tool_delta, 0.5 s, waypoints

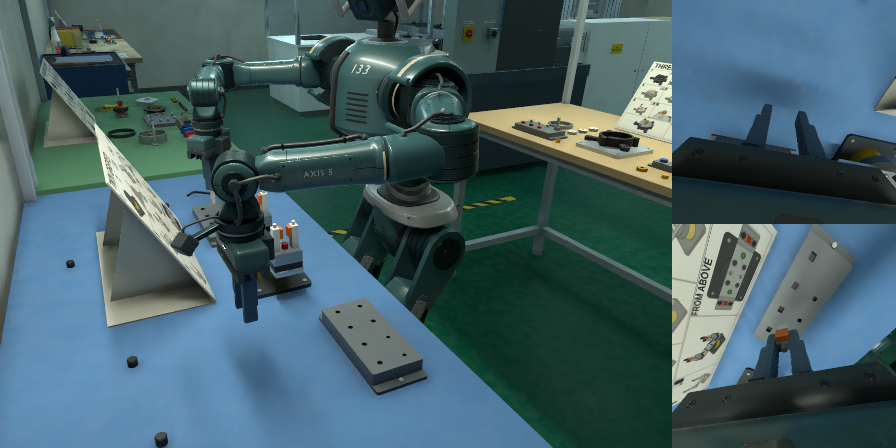R -285 431 1167, 0 100 0, 35 0 94, 15. L -134 448 675, 0 100 -1, -44 1 90, 32. Base. Camera 556, 0 42 91, 100 -1 0

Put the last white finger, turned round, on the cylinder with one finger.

R454469478500500584485 L500500500 B500500500
